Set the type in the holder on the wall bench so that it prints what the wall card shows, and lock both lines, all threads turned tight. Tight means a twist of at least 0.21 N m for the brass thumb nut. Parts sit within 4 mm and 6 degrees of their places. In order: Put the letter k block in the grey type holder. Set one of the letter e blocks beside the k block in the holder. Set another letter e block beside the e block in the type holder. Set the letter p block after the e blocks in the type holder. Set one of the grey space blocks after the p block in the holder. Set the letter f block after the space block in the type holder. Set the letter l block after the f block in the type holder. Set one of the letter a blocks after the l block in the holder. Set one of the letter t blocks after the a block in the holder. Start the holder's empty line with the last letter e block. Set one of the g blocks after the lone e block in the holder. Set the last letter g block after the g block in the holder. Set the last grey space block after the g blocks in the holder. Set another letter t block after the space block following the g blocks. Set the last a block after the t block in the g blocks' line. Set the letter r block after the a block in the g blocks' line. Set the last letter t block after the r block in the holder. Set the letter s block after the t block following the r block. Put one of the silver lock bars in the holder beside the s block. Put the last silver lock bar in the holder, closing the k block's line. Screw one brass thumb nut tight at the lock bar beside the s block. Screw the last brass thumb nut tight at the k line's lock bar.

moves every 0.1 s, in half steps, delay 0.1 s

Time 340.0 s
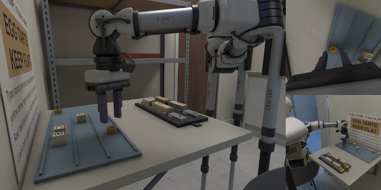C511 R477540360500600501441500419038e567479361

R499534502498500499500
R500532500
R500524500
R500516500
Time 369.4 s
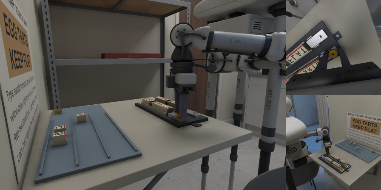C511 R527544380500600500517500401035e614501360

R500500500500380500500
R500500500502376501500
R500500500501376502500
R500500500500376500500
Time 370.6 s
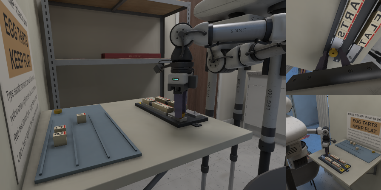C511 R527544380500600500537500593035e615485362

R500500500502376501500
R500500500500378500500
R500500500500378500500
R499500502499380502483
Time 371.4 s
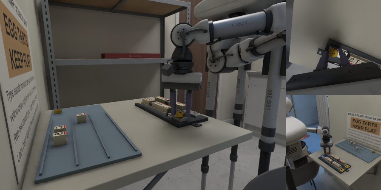C511 R527544380500600500408500540028e616475365

R501500498500524500500
R501500498500552500500
R501500498498580499500
R501500498498600499500
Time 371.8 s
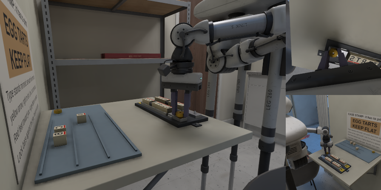C511 R527544380500600500419500559027e616477364

R501500498498612499500
R501500498498612499500e500522494
R501500498498612499500
R501500498498612499500
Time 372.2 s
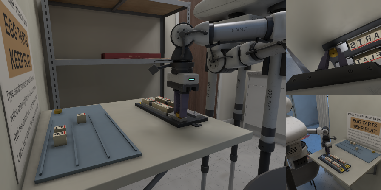C511 R527544380500600500483500599027e616483363

R501500498498614499500
R501500498498610499500
R500500500498594499500
R500500500498574499500
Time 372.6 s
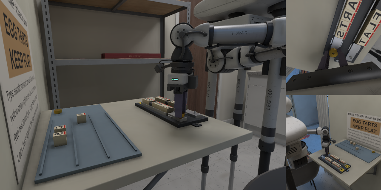C511 R527544380500600500557500582027e615488361

R500500500498544499500
hold
hold
hold
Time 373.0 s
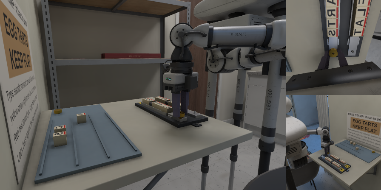C511 R527544380500600500577500564027e615490361

R500500500500512500500
R500500500500526500500
R500500500500542500500
R500500500500550500500
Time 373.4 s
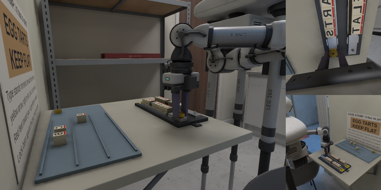C511 R527544380500600500584500554027e615491361

R502500501500554500500
R502500501500554500500
R502500501500554500500
R502500501500554500500
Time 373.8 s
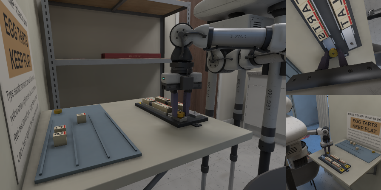C511 R527544380500600500598500519027e615493360

R502500501500554500500
R502500501500552500500
R502500501500540500500
R500500500500492500500
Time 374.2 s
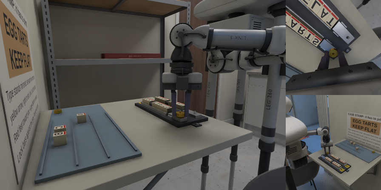C511 R527544380500600500599500483027e614495360

hold
hold
hold
hold
R500500500500514500500
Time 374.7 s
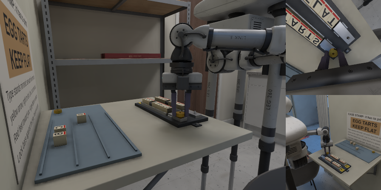C511 R527544380500600500599500490027e614495360

R500500500500526500500
R500500500500522500500
R500500500500510500500
hold
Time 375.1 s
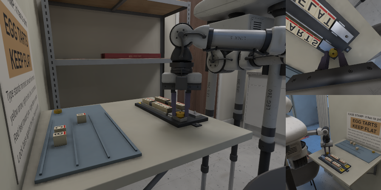C511 R527544380500600500598500479027e614496360

hold
R500500500500502500512
hold
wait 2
R500500500500502500500
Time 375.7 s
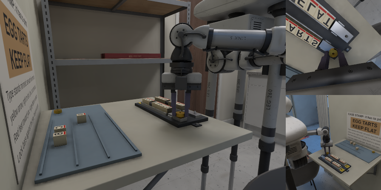C511 R527544380500600500598500478032e614496360

hold
R500490500
R500472500
R498462501
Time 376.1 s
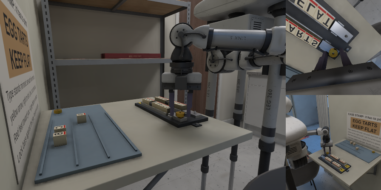C511 R527544380500600500597500477039e614496360

R489470503500502500500
R470482508500506500500
R444490512500510500500
R414494520500514500500
